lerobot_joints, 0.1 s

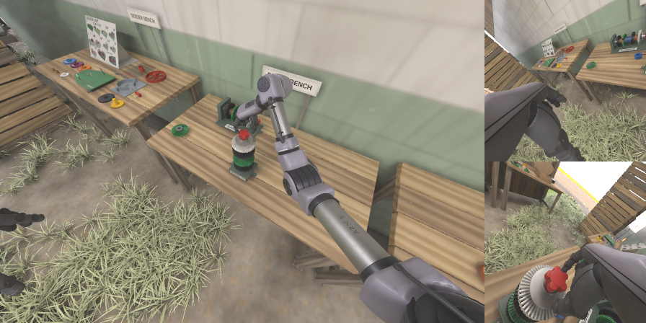R joints 59 12 67 42 -104 -48, 670 -280 288, 1 1 -100, 54 84 2, 29, tips 15 16 124, 23 77 126, 5 43 74, -11 40 66, -27 38 59. L joints 0 142 119 -62 34 -148, 431 291 461, 0 0 -100, -100 0 0, 96, tips 15 12 123, 26 -105 124, 5 -106 125, -16 -106 122, -40 -102 103. Torso joints 419. Base. Head -27 55. Camera 224 -33 781, 51 -26 -82, -46 -89 0
{"right_j1.pos": 58.6, "right_j2.pos": 12.1, "right_j3.pos": 67.3, "right_j4.pos": 42.1, "right_j5.pos": -103.8, "right_j6.pos": -47.8, "right_grip.pos": 30, "right_thumb_x.pos": 15.1, "right_thumb_y.pos": 16.5, "right_thumb_z.pos": 124.3, "right_index_x.pos": 23.2, "right_index_y.pos": 77.4, "right_index_z.pos": 125.5, "right_middle_x.pos": 5.0, "right_middle_y.pos": 43.4, "right_middle_z.pos": 74.1, "right_ring_x.pos": -11.3, "right_ring_y.pos": 40.2, "right_ring_z.pos": 66.3, "right_little_x.pos": -27.1, "right_little_y.pos": 37.8, "right_little_z.pos": 59.1, "left_j1.pos": 0.4, "left_j2.pos": 141.9, "left_j3.pos": 119.1, "left_j4.pos": -62.2, "left_j5.pos": 34.1, "left_j6.pos": -147.5, "left_grip.pos": 100, "left_thumb_x.pos": 15.0, "left_thumb_y.pos": 12.0, "left_thumb_z.pos": 123.1, "left_index_x.pos": 25.9, "left_index_y.pos": -105.4, "left_index_z.pos": 124.4, "left_middle_x.pos": 5.0, "left_middle_y.pos": -106.2, "left_middle_z.pos": 125.3, "left_ring_x.pos": -16.1, "left_ring_y.pos": -106.3, "left_ring_z.pos": 121.7, "left_little_x.pos": -39.7, "left_little_y.pos": -102.0, "left_little_z.pos": 103.2, "t1.pos": 418.8, "forward.pos": 0.0, "left.pos": 0.0, "turn_left.pos": 0.0, "pan.pos": -27.4, "tilt.pos": 54.9}

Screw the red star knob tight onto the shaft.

{"right_j1.pos": 59.0, "right_j2.pos": 11.5, "right_j3.pos": 66.6, "right_j4.pos": 42.0, "right_j5.pos": -104.0, "right_j6.pos": -48.6, "right_grip.pos": 23, "right_thumb_x.pos": 15.1, "right_thumb_y.pos": 25.2, "right_thumb_z.pos": 124.3, "right_index_x.pos": 23.3, "right_index_y.pos": 78.0, "right_index_z.pos": 125.9, "right_middle_x.pos": 5.0, "right_middle_y.pos": 43.9, "right_middle_z.pos": 73.9, "right_ring_x.pos": -11.4, "right_ring_y.pos": 40.2, "right_ring_z.pos": 66.4, "right_little_x.pos": -27.1, "right_little_y.pos": 37.7, "right_little_z.pos": 59.2, "left_j1.pos": 0.4, "left_j2.pos": 141.8, "left_j3.pos": 119.1, "left_j4.pos": -62.2, "left_j5.pos": 34.1, "left_j6.pos": -147.6, "left_grip.pos": 100, "left_thumb_x.pos": 15.0, "left_thumb_y.pos": 11.9, "left_thumb_z.pos": 123.1, "left_index_x.pos": 25.9, "left_index_y.pos": -105.4, "left_index_z.pos": 124.4, "left_middle_x.pos": 5.0, "left_middle_y.pos": -106.2, "left_middle_z.pos": 125.3, "left_ring_x.pos": -16.1, "left_ring_y.pos": -106.3, "left_ring_z.pos": 121.7, "left_little_x.pos": -39.7, "left_little_y.pos": -102.0, "left_little_z.pos": 103.2, "t1.pos": 418.8, "forward.pos": 0.0, "left.pos": 0.0, "turn_left.pos": 0.0, "pan.pos": -27.4, "tilt.pos": 55.0}
